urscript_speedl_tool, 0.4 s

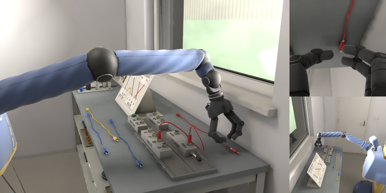R 341 484 1063, 28 94 -19, 89 -18 41, 18, tips 0 -21 158, 15 19 160, -15 19 160. Base. Camera 538, 0 27 96, 100 1 0

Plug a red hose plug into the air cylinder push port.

speedl(in_tool([0.030, 0.028, 0.112, -0.01, 0.01, -0.02]), a=5)
rq_move(214)
set_thumb([0.000, 0.000, 0.000])
set_index([0.000, 0.000, 0.000])
set_middle([0.000, 0.000, 0.000])
set_base([0.000, 0.000, -0.003])
